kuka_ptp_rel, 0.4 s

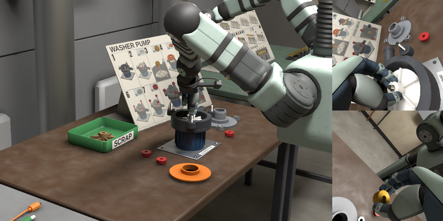R joints 142 5 -8 86 -41 -94 -144, 426 -247 178, -1 -1 -100, -100 8 1, 20, tips 12 23 104, 20 55 105, 5 56 105, -9 36 46. L joints 132 26 51 120 24 -4 -55, 428 9 106, -1 0 -100, -48 88 1, 15, tips 12 -24 104, 21 -51 106, 5 -53 105, -8 -36 46. Torso joints 658. Base. Camera -331 1405 643, 49 -81 -32, -85 -53 3

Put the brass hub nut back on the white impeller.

R: GRIP(4.6)
L: GRIP(17.3)
L: SET_thumb({thumb_x -1.0, thumb_y 15.4, thumb_z 4.0})
L: SET_index({index_x 1.4, index_y -7.8, index_z 2.6})
L: SET_middle({middle_x -0.3, middle_y -7.5, middle_z 2.7})
